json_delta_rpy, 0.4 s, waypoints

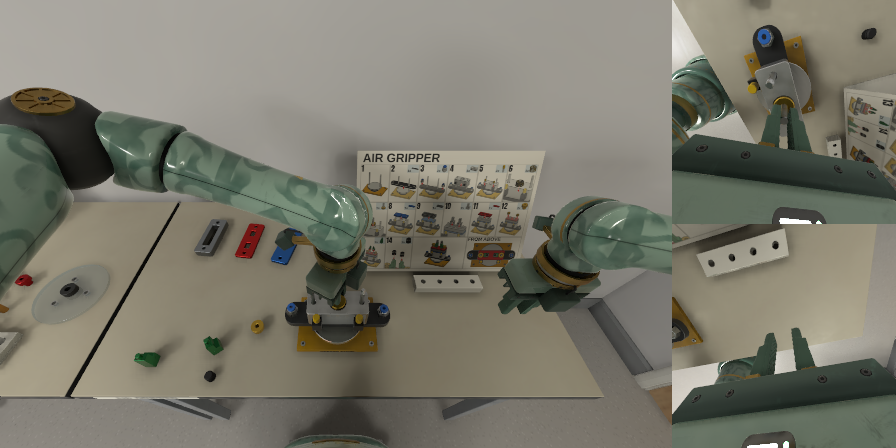R 339 -321 142, 0 0 -100, 1 -100 0, 23. L 363 -3 142, 0 0 -100, 87 -50 0, 11. Base. Head 0 48. Camera 131 0 593, 67 0 -74, 0 -100 0

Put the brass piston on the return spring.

{"right": {"position": {"x": 0.0, "y": 0.1, "z": 0.0}, "rotation": {"roll": 0.2, "pitch": 0.1, "yaw": -0.1}}, "left": {"position": {"x": 0.1, "y": 0.7, "z": -6.9}, "rotation": {"roll": 0.4, "pitch": 0.0, "yaw": 0.5}, "grip": 0.00}, "base": {"forward": 0.1, "left": -0.5, "turn_left": 0.0}}
